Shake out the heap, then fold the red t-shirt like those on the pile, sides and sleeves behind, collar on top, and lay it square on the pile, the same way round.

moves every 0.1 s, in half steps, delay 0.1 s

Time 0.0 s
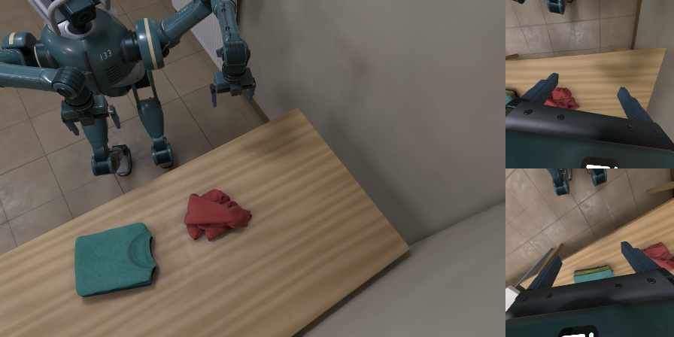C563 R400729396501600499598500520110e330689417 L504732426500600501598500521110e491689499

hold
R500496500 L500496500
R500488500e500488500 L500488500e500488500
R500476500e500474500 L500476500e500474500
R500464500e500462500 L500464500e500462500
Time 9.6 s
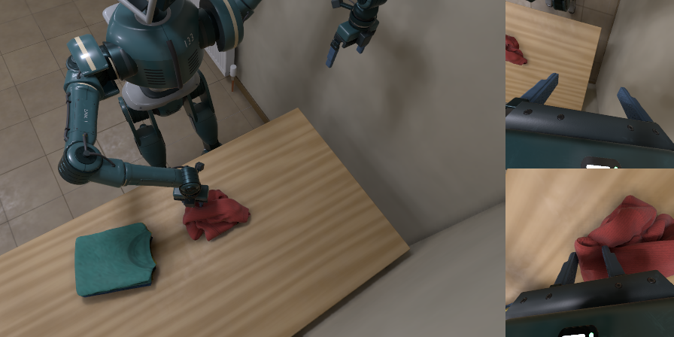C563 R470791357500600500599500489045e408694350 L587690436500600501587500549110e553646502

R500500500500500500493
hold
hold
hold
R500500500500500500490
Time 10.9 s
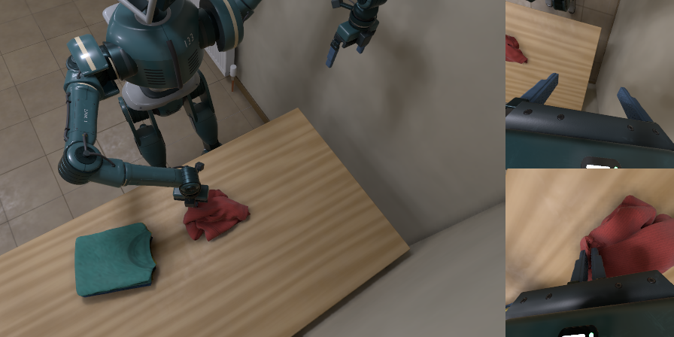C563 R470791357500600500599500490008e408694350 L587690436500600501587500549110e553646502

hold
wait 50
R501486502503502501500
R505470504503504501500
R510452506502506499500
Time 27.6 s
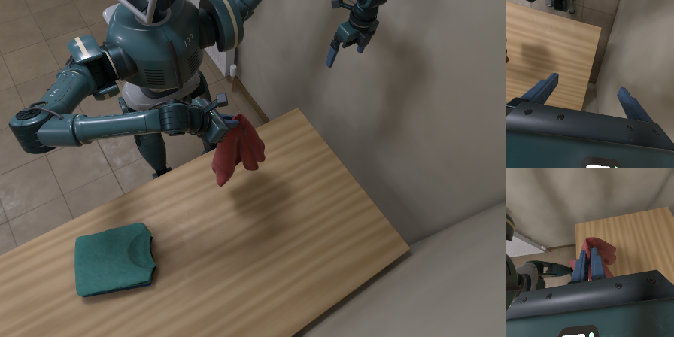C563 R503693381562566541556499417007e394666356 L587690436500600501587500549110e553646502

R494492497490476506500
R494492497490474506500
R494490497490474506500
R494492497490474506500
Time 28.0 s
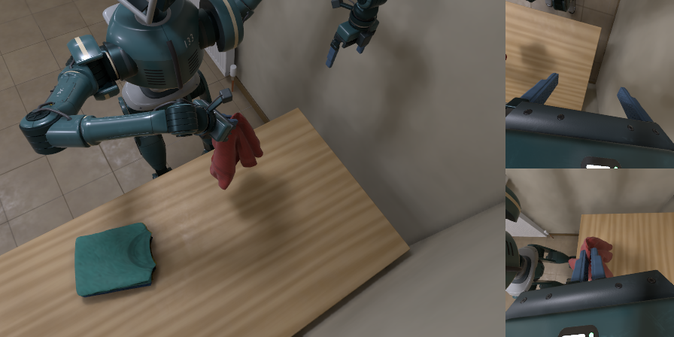C563 R502691380551572547571496429007e400667356 L587690436500600501587500549110e553646502

R494492497487474505500
R494492497487476505500
R491492496490476506500e528486509
R491492496490474506500
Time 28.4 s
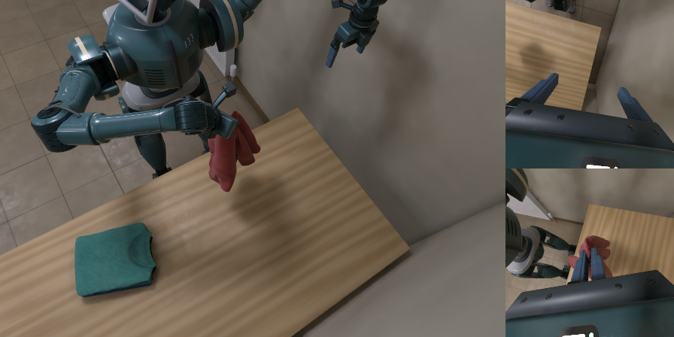C563 R500690379539579548583493444007e406666357 L587690436500600501587500549110e553646502

R493492495490474506500
R493492495488474507500
R493492495488474507500
R493490495490474506500
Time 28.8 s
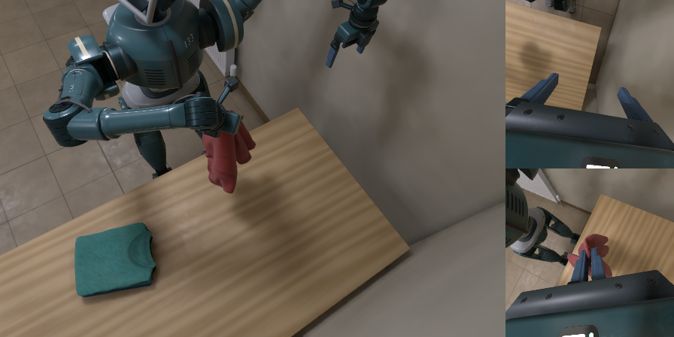C563 R498688378525584548592494462007e412663359 L587690436500600501587500549110e553646502

R492492493490474506500
R492492493490474506500
R492492493488474507500
R492492493488474507500
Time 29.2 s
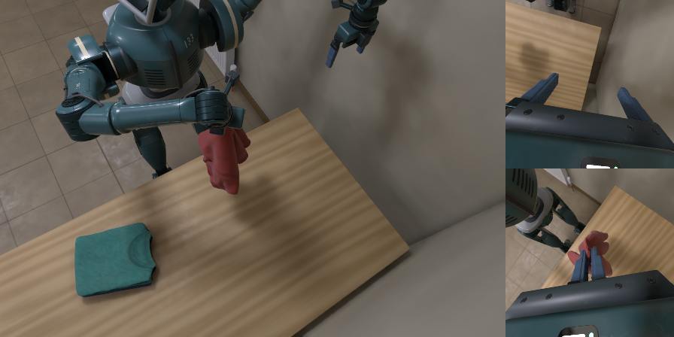C563 R497686377514588545598496479007e419662362 L587690436500600501587500549110e553646502

R490492494489474504500
R492492493489476501500
R493492492489476501500
R494492494488474500500
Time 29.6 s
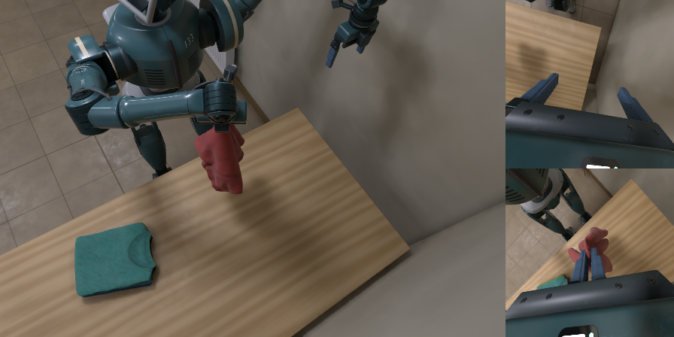C563 R495684375502592538600498500007e424660364 L587690436500600501587500549110e553646502

R494492494488474495500e503486510
R493492492489474492500
R493490492489474492500
R495492491490474494500e499484510
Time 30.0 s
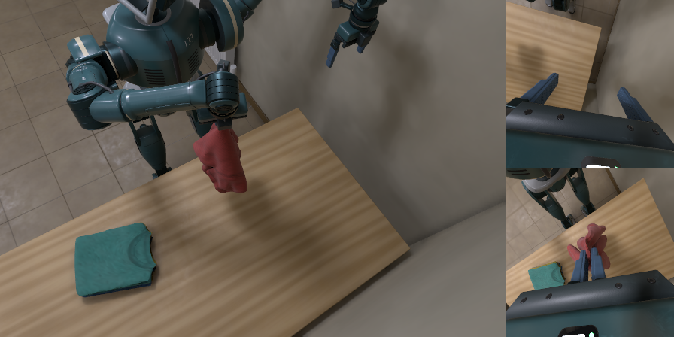C563 R493683374498595530598496520007e425658366 L587690436500600501587500549110e553646502

R496492493490474494500e493478513
R494492494490474494500e492482509
R493490492489474492500e492488507
R494492490489474492500e491486508
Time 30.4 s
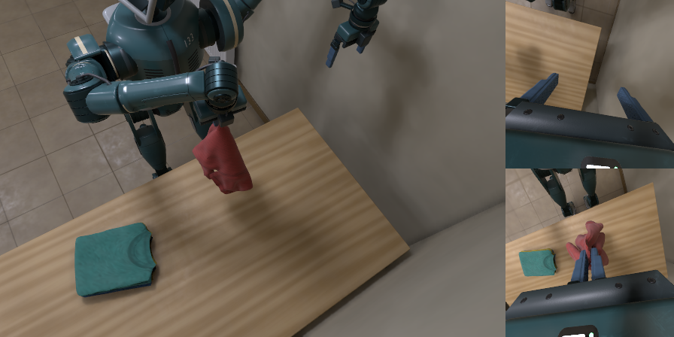C563 R492681373497598522592494539007e424654368 L587690436500600501587500549110e553646502

R495492491489474492500e490482510
R494490494490474494500e491484508
R493490492490476494500
R495492491490474494500
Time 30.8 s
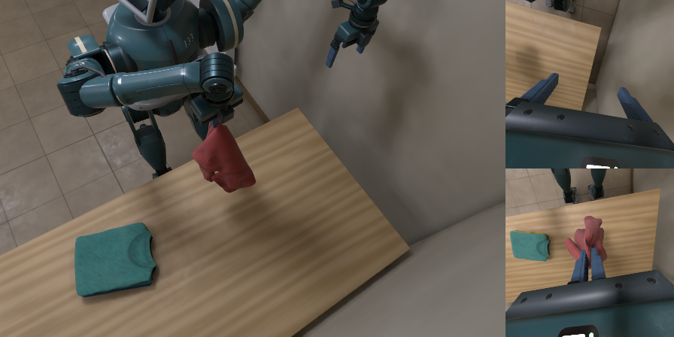C563 R491679371499599513582493556007e422651370 L587690436500600501587500549110e553646502

R495492491489474492500
R494492494489474492500
R494490494489474492500
R495490491490474494500
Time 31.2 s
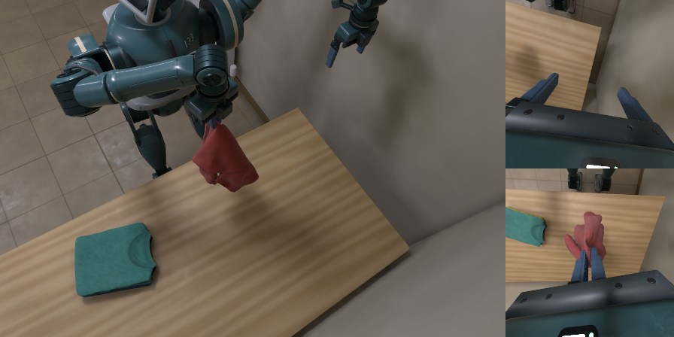C563 R490677369502600505569495572007e419650370 L587690436500600501587500549110e553646502

R495492491490476494500
R494494494490478494500
R495492496491480496500
R497494495494484497500
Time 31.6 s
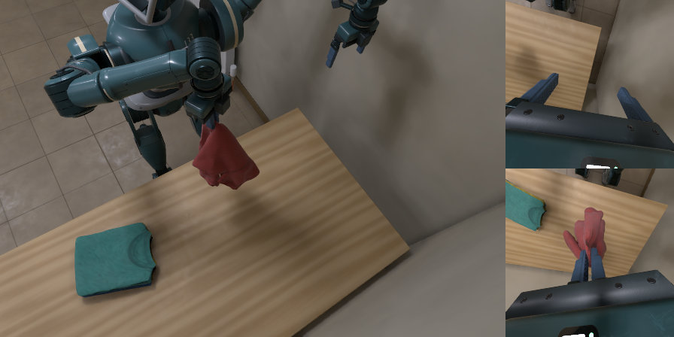C563 R488676367506600498556498583007e417650369 L587690436500600501587500549110e553646502

R498496497496490497500
hold
hold
hold
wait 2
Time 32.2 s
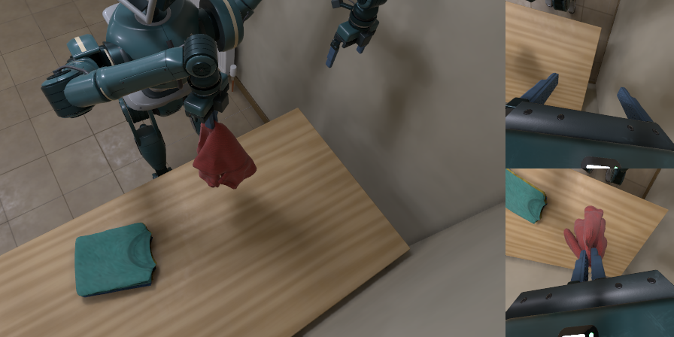C563 R488675367507600496550500586007e415650369 L587690436500600501587500549110e553646502

hold
hold
hold
hold
hold
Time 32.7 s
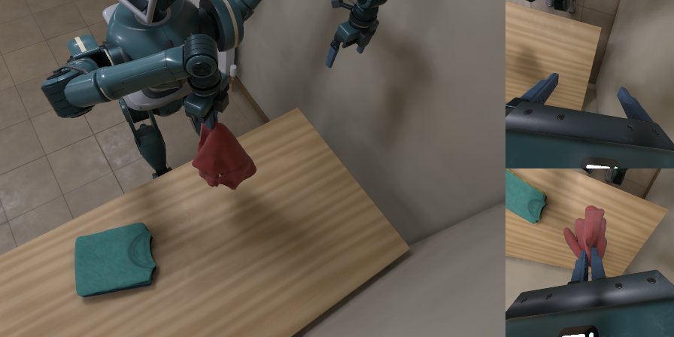C563 R488675367507600496550500586007e415650369 L587690436500600501587500549110e553646502

hold
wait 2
R500500500499498498500
L495502496
R500500500500500500500 L487504489497502499500
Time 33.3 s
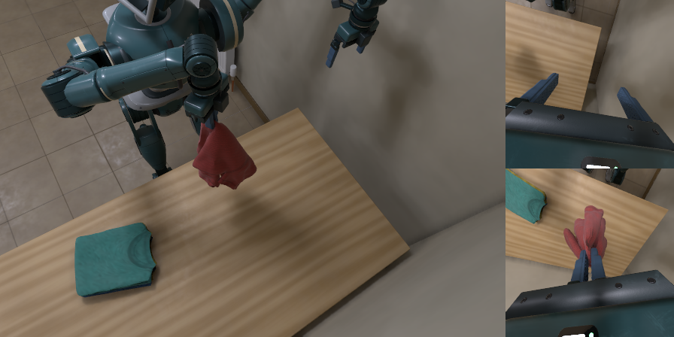C563 R488675367508600496550500587007e415650369 L587690436500600501587500549110e553646502

L475508480496504497500
L464512470495506498500
L455516461494506497500
L447520454494508497500e504502495
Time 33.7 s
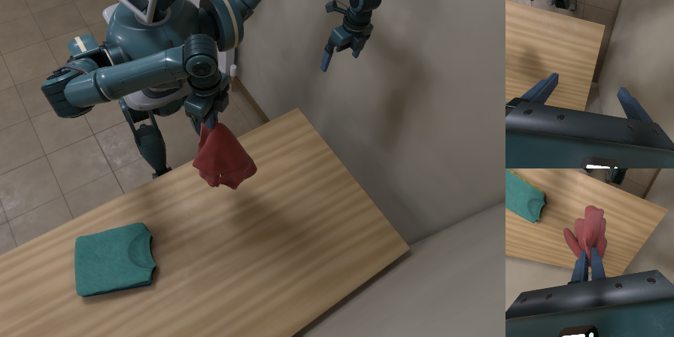C563 R488675367508600496550500587007e415650369 L583691433501600499588500547110e552646502

L440520451492508498500e509508492
L440520451491508496500
L439520449491508496500e505498484
L439520449492508498500e511504478
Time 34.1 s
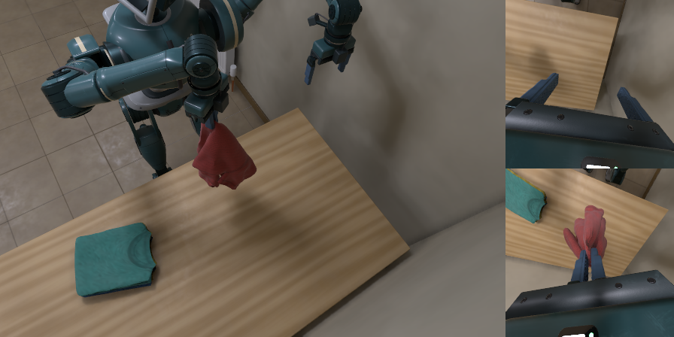C563 R488675367508600496550500587007e415650369 L570696422504600492591500542110e553646500

L446520453490508499500
L451518459492508498500
R500498500 L458514466495506498500e504500479
L470510476495504498500e512508484
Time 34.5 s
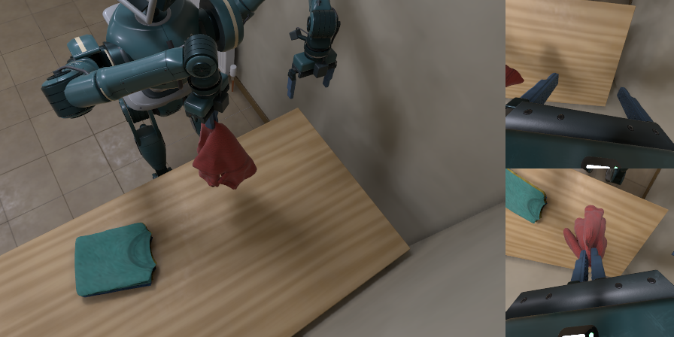C563 R488675367508600496550500587007e415650369 L558700412506599486593500536110e553645494

L485506486e509508492
L493502495498502501500
hold
hold
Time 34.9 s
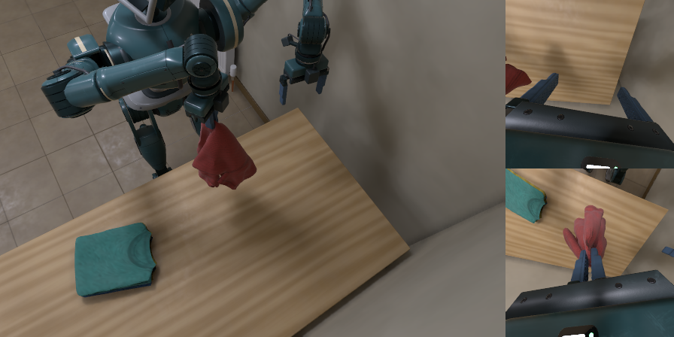C563 R488675367508600496550500587007e415650369 L553701408506598484594500535110e555646492

hold
hold
hold
L505500502499500498500
L515498503497500495500
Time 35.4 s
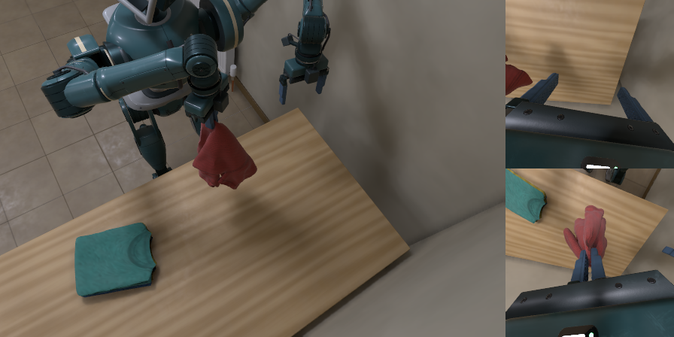C563 R488675367508600496550500587007e415650369 L553701408506598484594500534110e555646492

L525498507497500490500
L533498509496502489500
L541498511494502485500
L552496514492502482500
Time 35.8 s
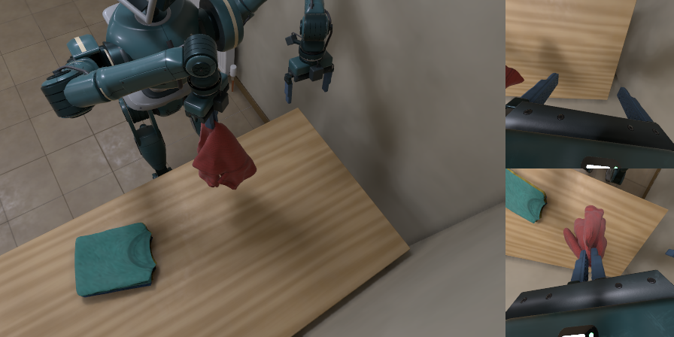C563 R488675367508600496550500587007e415650369 L559701410513597480594494533110e556647495

L559494519493502479500e500510532
L565492521492504474500e497510536
L570492522492506470500e500518541
Re497494504 L572492526492506470500e504524544
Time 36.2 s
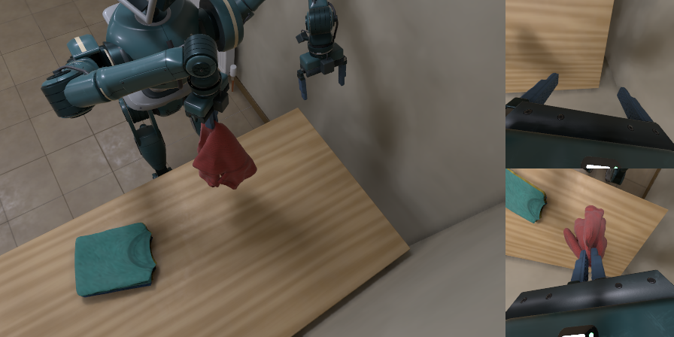C563 R488675367508600496550500587007e415650369 L572700414528592474593480531110e556650502

L573490528491506468500e504528544
L573488528494510464500e505532545
L572488526495512462500e506538543
L568488523494512460500
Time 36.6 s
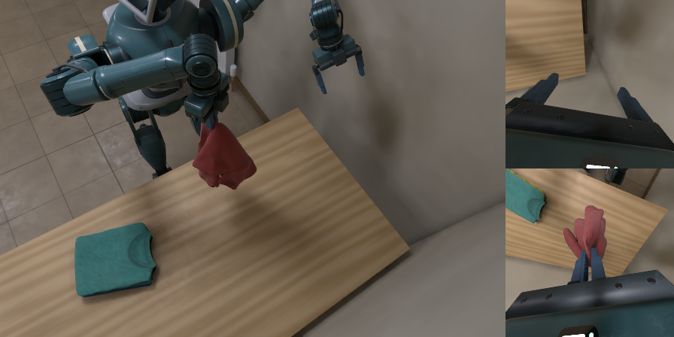C563 R488675367508600496550500587007e415649369 L586698419545583467589463528110e557656511

L562488520495514459500
L554486513499516457500
L546484504500518454500
L534480495498520451500e513560523
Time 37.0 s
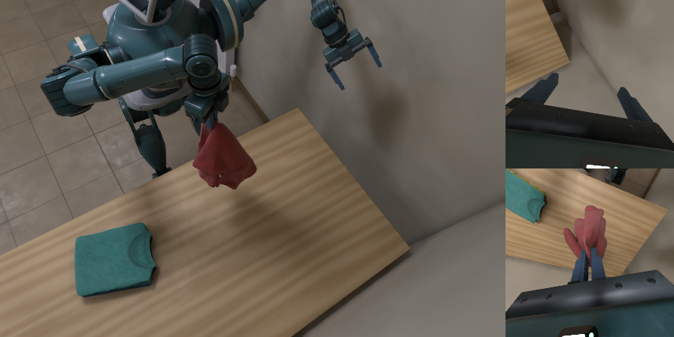C563 R488675367508600496550500587007e415649369 L601695422566562457574435519110e559667520

L521478484498522451500e517568518
L511480471494524453500e520572507
L506490453485524460500e521572497
L498506432475524473500e529582479
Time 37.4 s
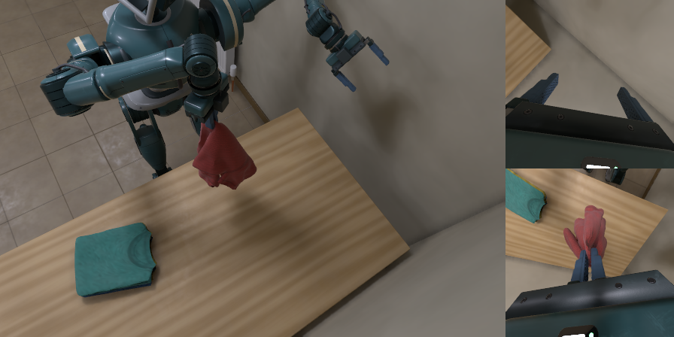C563 R488675367508600496550500587007e415649369 L604690417574535442550414512110e562681524

L485516412467530482500e531580466
L470508398458538494500
L463494402452542509500
L461486414452546520500e517538470
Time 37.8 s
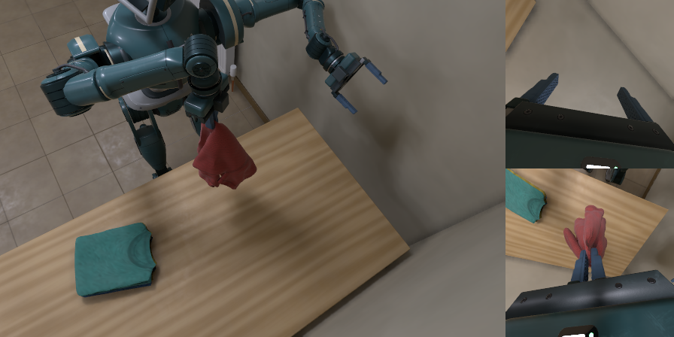C563 R488675367508600496550500587007e415650369 L600692398559509420546415524110e568698517

L458488425456550525500e511526471
L449492434465552527500e510524469
L441504439475554528500e510526469
L434510448481554527500e509522467
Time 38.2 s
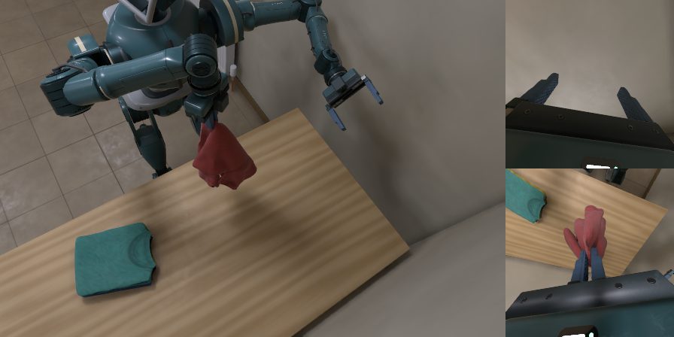C563 R488675367508600496550500587007e415649369 L589690381525491404571434524110e571706510

L427518456487556526500e508522466
L422526464495556524500e507522464
L420532472501556522500e507516464
L419540479509554520500e506514462
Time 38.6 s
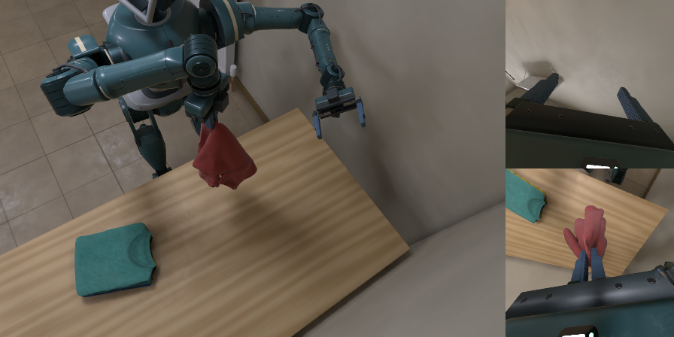C563 R488675367508600496550500587007e415649369 L572695372486486402586449495110e573711502

L423542486513552518500
L425546494519550517500
L430548503521546513500
L438550508525542511500e503508469
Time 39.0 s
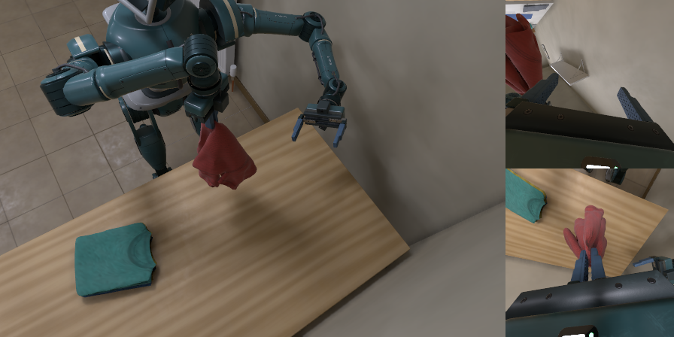C563 R488675367508600496550500587007e415649369 L555704370452492413583464457110e574713494

L444550511526540510500
L451548514527536508500
L456542516525532504500
L463540516524528502500
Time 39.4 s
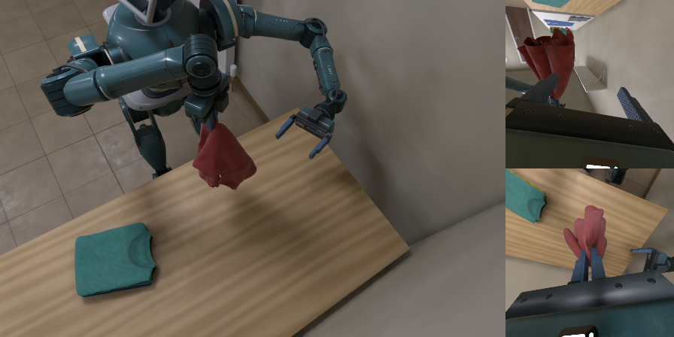C563 R488675367508600496550500587007e415650369 L544715373429504429569480430110e575714488

L470536517523526503500
L478532517520522503500
L481526515519516501500
L485520513515512498500
